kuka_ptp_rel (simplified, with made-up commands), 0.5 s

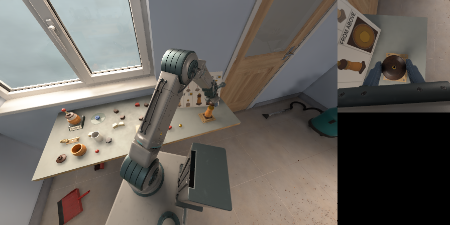R joints 107 41 -14 96 -13 17 -141, -271 -555 183, -39 -31 -87, -61 79 -1, 51. Torso joints 586. Base. Head -78 52. Camera -61 76 791, 12 -61 -78, -98 -20 0

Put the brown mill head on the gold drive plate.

PTP_REL {A1 -0.35, A2 3.16, A3 -0.58, A4 0.26, A5 -0.33, A6 -3.28, A7 1.34}
GRIP(41.0)
